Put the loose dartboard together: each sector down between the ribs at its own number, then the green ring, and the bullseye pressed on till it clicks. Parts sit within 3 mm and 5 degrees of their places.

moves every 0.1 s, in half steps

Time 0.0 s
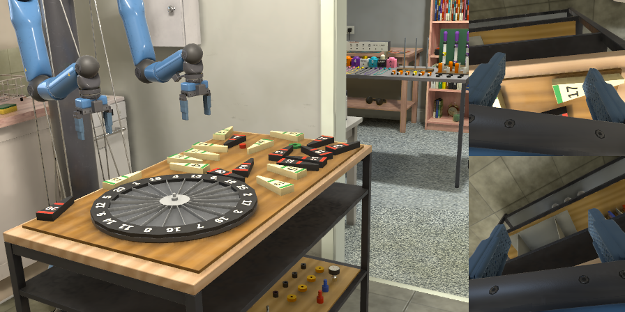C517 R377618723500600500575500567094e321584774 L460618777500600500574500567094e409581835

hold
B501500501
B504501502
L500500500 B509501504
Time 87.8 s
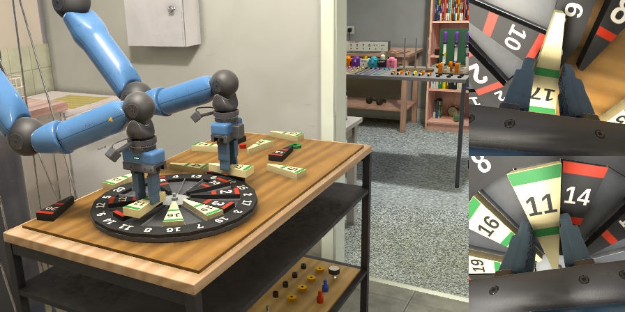C517 R441625580500600500415500552032e366585600 L490621631500600500547500588032e424578674

hold
hold
R500510500
R497520501
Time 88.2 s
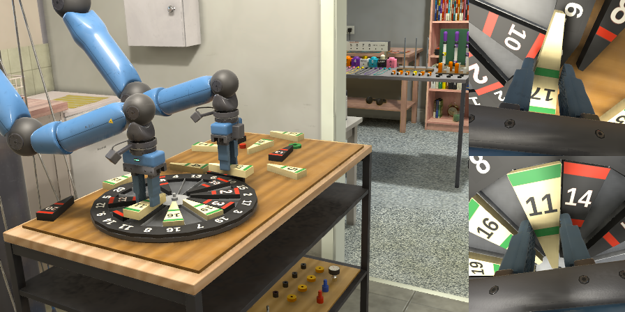C517 R441626580500600500415500552032e366585600 L490622631500600500547500588032e424578674

R497520501
R500514500
R500508500
R500502500500500500510
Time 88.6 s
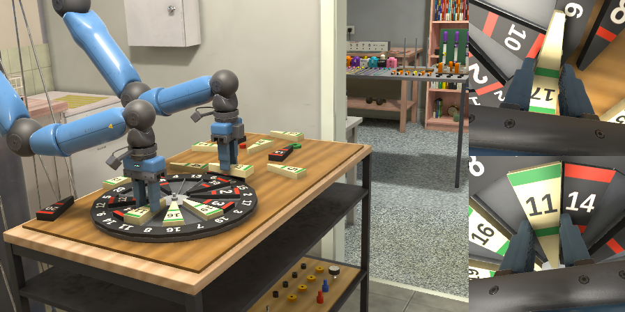C517 R441629580500600500415500552032e365586601 L490622631500600500547500588032e424578674

R500502500500500500507
hold
hold
hold
hold
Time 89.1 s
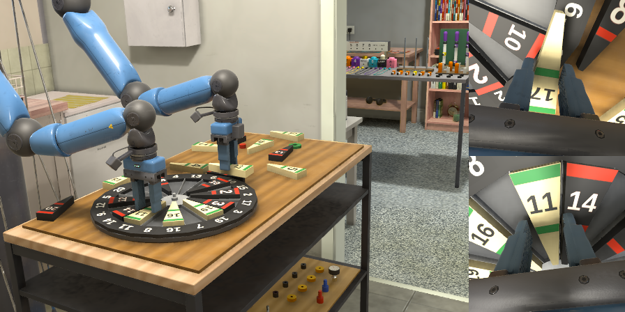C517 R441629580500600500415500552039e365585601 L490622631500600500547500588032e424578674

R500498500 L499498497
R500486500 L497498489500496500500
R495474502500500500503 L493500478500492500500
R478478509500496500500 L489500465498492499500
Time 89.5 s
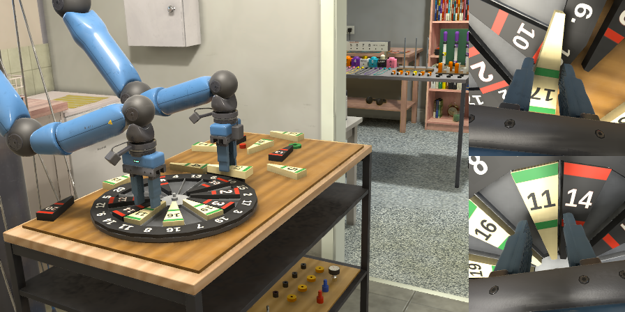C517 R440626580500600500415500552039e365585600 L489622628500600500544500590032e424577673

R454492519500494500500 L485498454498490499500
R432500528499492497500 L484498447500490500500
R416500533498492495500 L482500444500490500500
R405498537497492492500 L482498444500488500500
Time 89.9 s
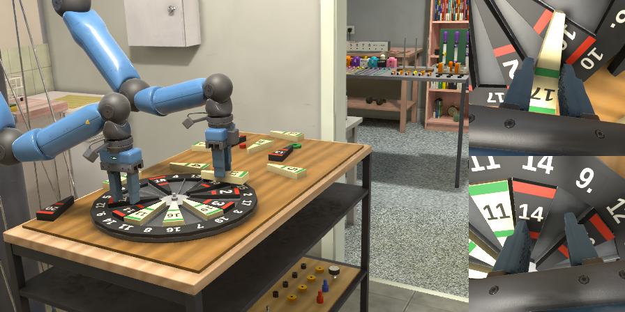C517 R424626587503600499412503547042e352592605 L486622616500600500537500593032e424574667

R400498541498490490500 L482498444500488500500
R400498543499490493500 L484498443498490499500
R399498540498490495500 L484500443498490499500
R399500540499492497500 L484500447500490500500
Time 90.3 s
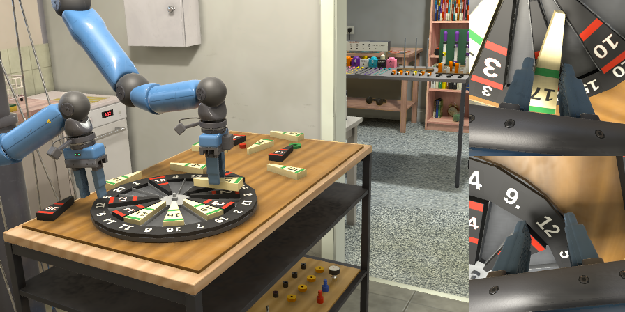C517 R402625596509600497409510540042e327598611 L482622603500600500529500596032e424569659

R400502541502492501500 L485502454500490500500
R407508538502490505500 L490510466498490499500
R417514534503490508500 L494516477498492499500
R437520526502492510500 L497510487
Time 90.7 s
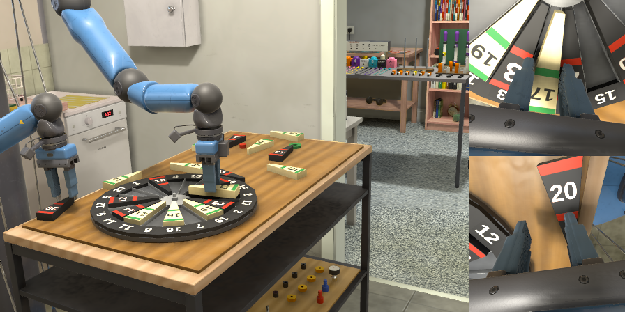C517 R382627604506600499406506533042e306597615 L480624596500600500522500597032e425565654

R457524518501494512500 L500502496
R479516510502496510500
R495504502
R500500500
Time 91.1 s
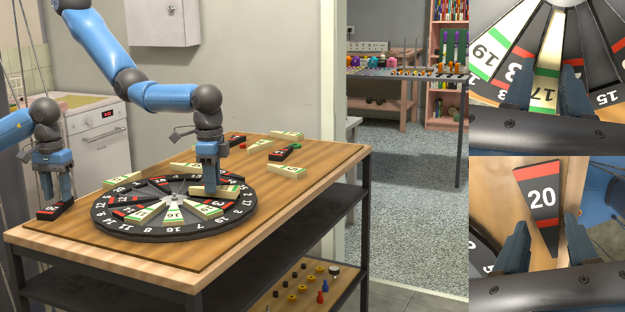C517 R378630606501600500405501531042e302596615 L480624596500600500522500597032e425565654

hold
R500502500 L499500502
R498516499 L499510502
R498528499 L502520501
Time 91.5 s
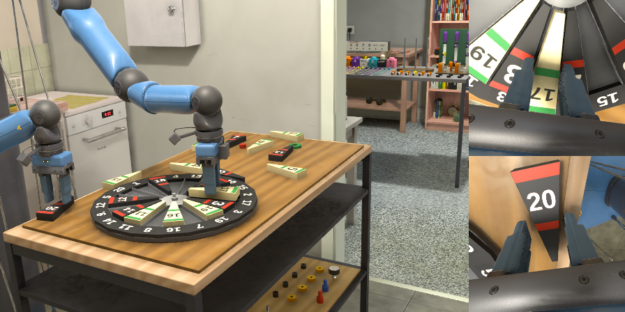C517 R378632605501600500405501531042e302596615 L480626596500600500523500597032e425565654

R498526499 L502520501
R500518500 L500514500
L500508500
R499500502 L500504500
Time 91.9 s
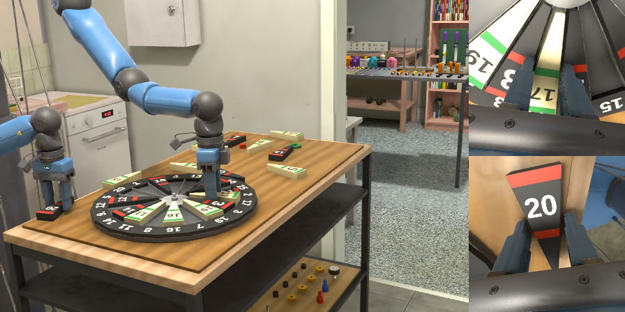C517 R378636605501600500405501531042e300596615 L480629596500600500523500597032e425565654

hold
R500500500
L500500500
R500500500499500502485 L500500500500500500510
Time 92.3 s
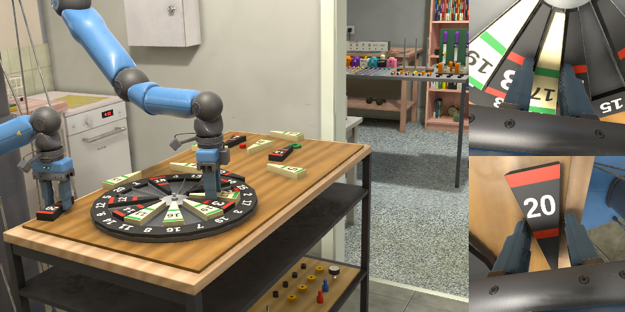C517 R378636606500600500405500531042e300596615 L480629596500600500523500597032e425565654

L500500500500500500507
hold
hold
hold
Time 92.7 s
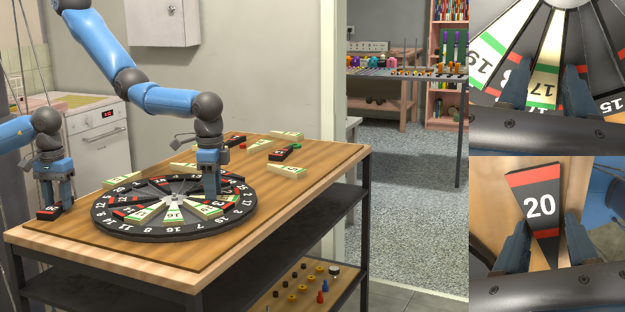C517 R378636606500600500405500531042e301596615 L480629596500600500523500597039e425565654

hold
hold
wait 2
R500500500500500500493
R500484500501500498504 L500492500
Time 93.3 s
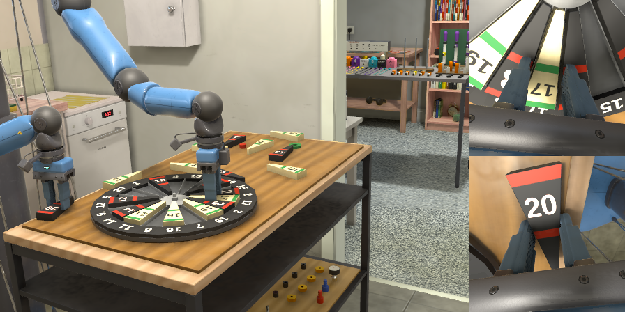C517 R378636606500600500405500531032e301596615 L480629596500600500523500597039e425565654

R500456500500500496500 L500478500
R504438500499506488500 L500476513502494501503
R513438502499518484500 L502488537500486500500
R521456506501528485500 L505498561500480500500
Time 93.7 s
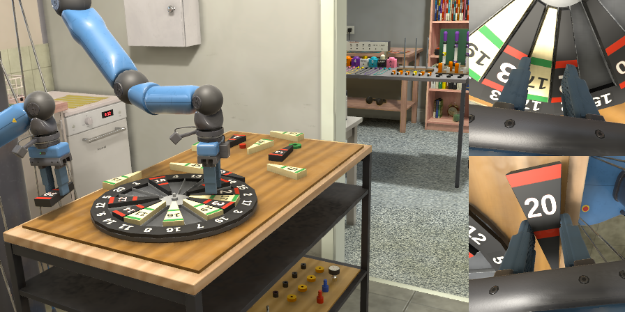C517 R379624605508600499408508537032e301596615 L481625600500600500518500598040e424568657

R529480508503532490500 L507500584499476502500
R537494507505534496500 L508500598499474502500
R541498507504534497500 L507502605500474500500
R539500507504532497500 L509502606502474501500
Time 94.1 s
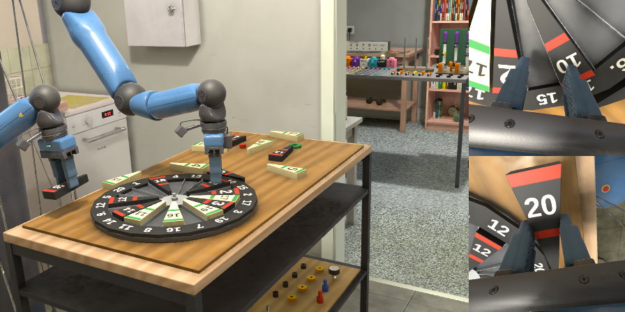C517 R387621607513599499421511560032e307597614 L482625621500600499498501600042e420579670

R538500508505532498500 L508500607502474501500
R538498508506534496500 L508500607500474500500
R537498507505534498500 L507500609500474500500
R537498507505534498500 L507500609502474501500
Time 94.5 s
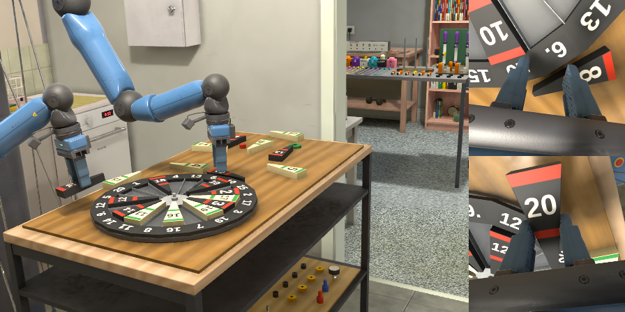C517 R395621609514599499439509579032e315598613 L484625645500600499478501598042e416586683

R539498507505534498500 L508500607502476501500
R541500507504534500500 L508500607502476501500
R538500508504532500500 L508500607503474499500
R537498507506532501500 L508500607503474499500
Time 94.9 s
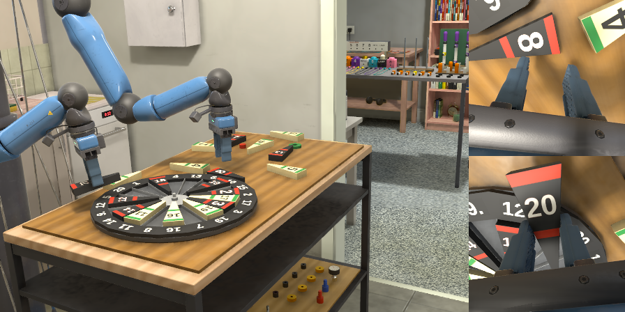C517 R404621610514599499461506592032e324598612 L486625669500600500459500591042e413589693

R539498507506534501500 L508500607500474500500
R539500507504534500500 L508500607500474500500
R538500508504534500500 L508502607502474501500
R538500508505534503500 L508500607502474501500
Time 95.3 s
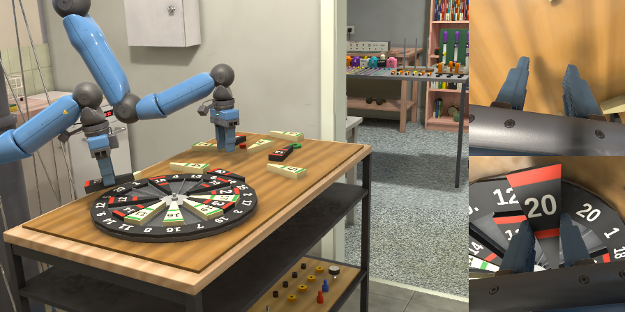C517 R413622612513599500487502599032e333597613 L488626693500600500442500581042e412591701

R537500507505532503500 L508498607500476500500
R537502507504534502500 L508500607500476500500
R538502508504534502500 L508500607503474499500
R539500507504534505500 L508498607503474499500
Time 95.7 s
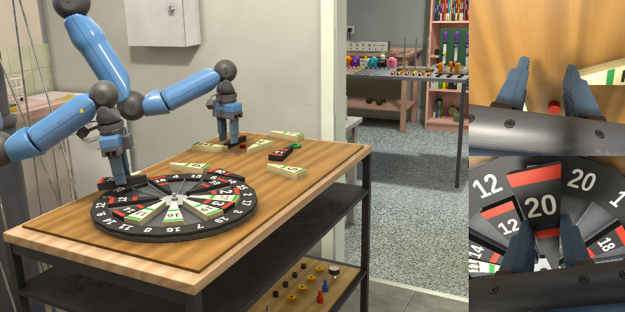C517 R421622614511599500513499599032e342596613 L490626717500600500427500568042e413590709

R538500506504534506500 L508500607500474500500
R537502507504532506500 L508502603500474500500
R532502507502532505500 L506506593502474501500
R526508506501532507500 L506512577503476499500
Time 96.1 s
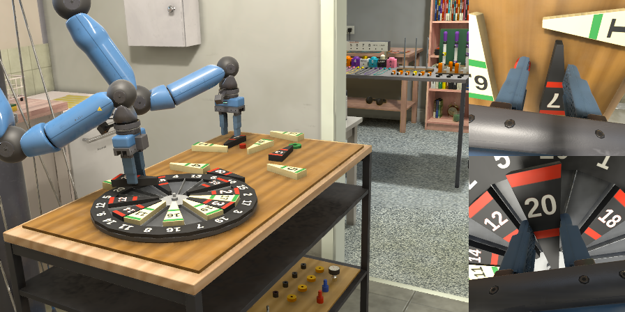C517 R430623615506600500538498592032e351593613 L491626740500600499415500552042e417587718

R521516504502530510500 L503518555501480498500
R511516501500520509500 L502516532500486500500
R503508499500508504500 L500508513
hold
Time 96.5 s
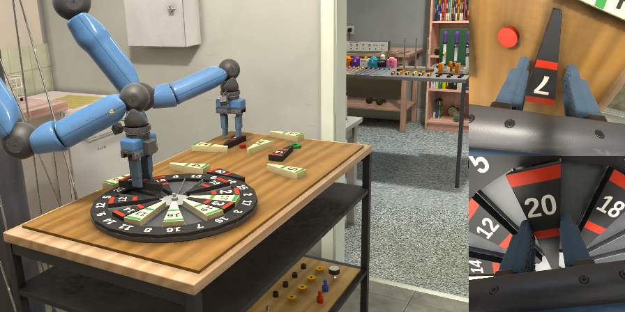C517 R433626616500600500552500585032e356591614 L492630748500600499410500543042e419586721

hold
hold
hold
R500512500 L500512500
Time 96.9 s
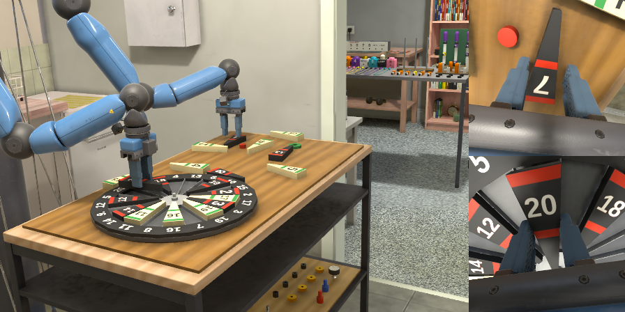C517 R432626616500600500552500585032e356591614 L492630748500600500410500543042e418586721

R500524500500502500500 L500524500
R498526499 L498524499
R498520499 L498516499
R498514499
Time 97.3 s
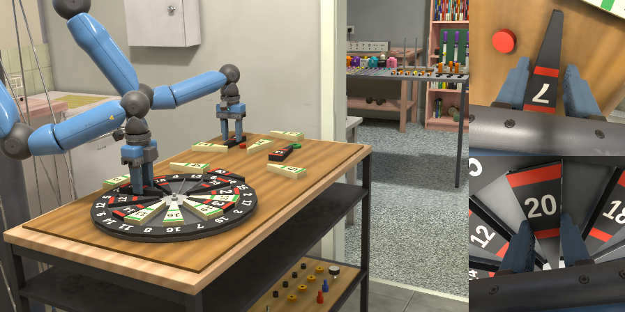C517 R432631616500600500553500585032e355591614 L492634748500600500410500543042e418586721

R500510500
L500500500
R500500500
hold
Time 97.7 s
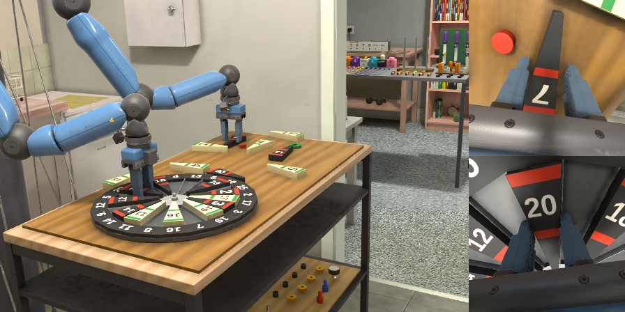C517 R432632616500600500553500585032e355591614 L492635748500600500410500543042e418586721

R500500500500500500510 L500498500500500500485
R500500500500500500507
hold
hold
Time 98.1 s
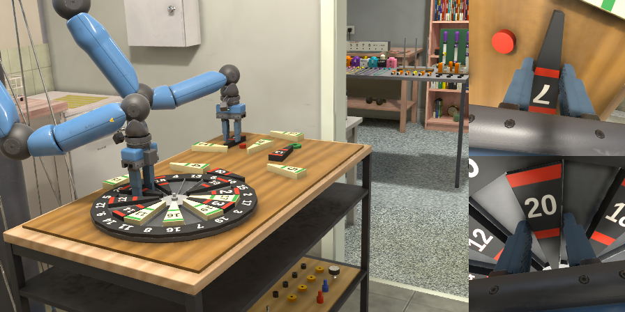C517 R432632616500600500553500585039e355591614 L492634748500600500410500543033e418586721

hold
hold
R498494499 L500496500500500500493
R498474499 L500472500500500500504
R498456499 L499446497501502498500
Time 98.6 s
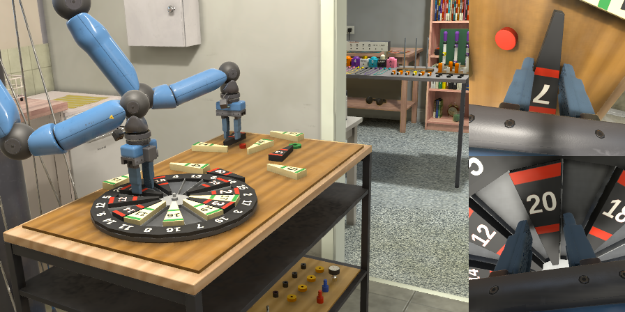C517 R432628616500600500553500585039e355591613 L492630748500600500410500543032e418586721

R497468492500510500500 L495442479500512500500
R497488485500520500500 L492454458500524500500
R497498476500524500500 L497474436500532500500
R498500468500524500500 L501492420501536503500
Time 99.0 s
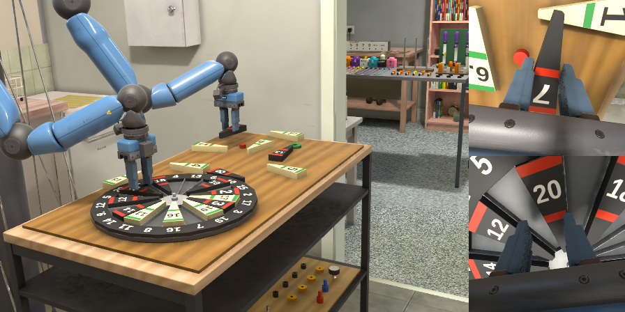C517 R432626612500600500565500576039e356591613 L491622737500600500420500560032e418587717

R498500463500526500500 L510498411500536500500
R498500465500526500500 L516500407500536500500
R494500463500526500500 L515500404500536500500
R492498462500526500500 L512500401500534500500
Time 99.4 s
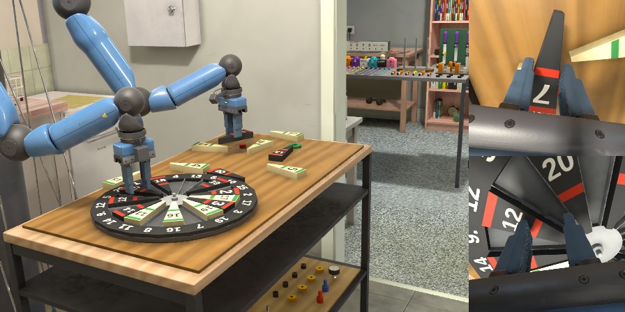C517 R431626603500600500579500562039e355591610 L494622716500600501440499580032e418588710

R492498462501526498500 L505500397498534499500
R492500462501526498500 L502498395497536501500
R490500461498526499500 L496498393499536502500
R490500461498526499500 L490498392500536500500
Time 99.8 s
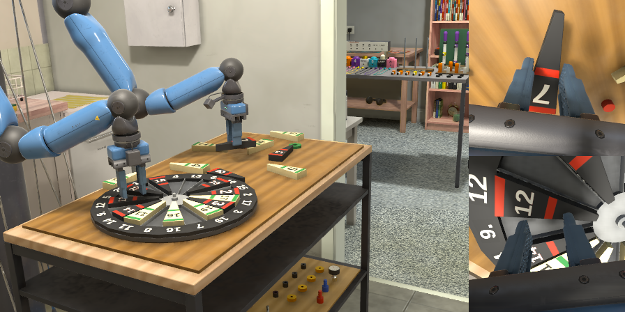C517 R429625595501600500590499544039e354592607 L494622692500600501464499593032e419587701

R490500463500526500500 L485500393498534499500
R490498463500526500500 L479500395498534499500
R488498462500526500500 L474500397500536500500
R488498462500526500500 L469498397500536500500
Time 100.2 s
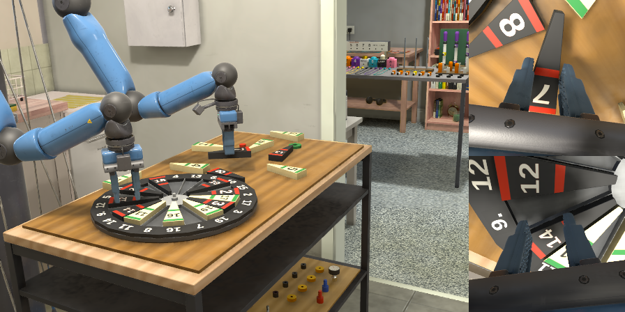C517 R427625586501600500597499525039e353592605 L489622669500600501491499600032e417588693

R488500462499526497500 L465498401497536501500
R486500461499526497500 L462500407497536501500
R483498462500526500500 L459500409500534500500
R484498465500526500500 L455498412500534500500
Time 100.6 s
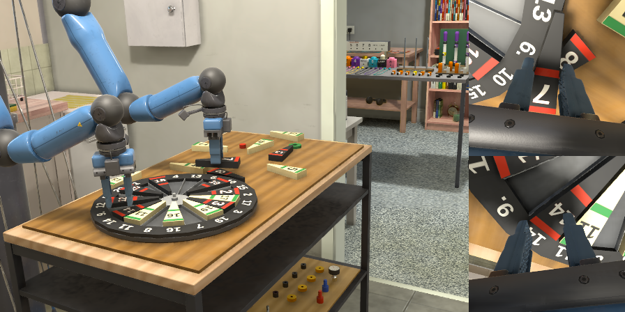C517 R424625578502600500600498505039e351592603 L480622648500600501518499598032e414587685

R484500465500526500500 L458498416500536500500
R482500464500526500500 L462500416499536502500
R481498463498526499500 L472500409499536502500
R482500464498526499500 L481498405498536499500
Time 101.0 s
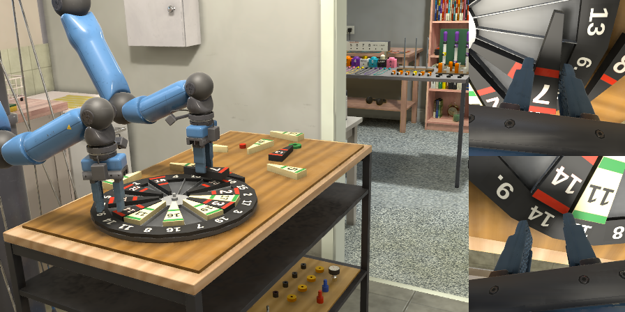C517 R420625570503600499599497485039e349593601 L473622628500600501545499590032e413586677

R481500466500526500500 L485498402498536499500
R480500465500524500500 L485500402500534500500
R479498467500524500500 L484498404500534500500
R479498467501526498500 L484498404498536499500
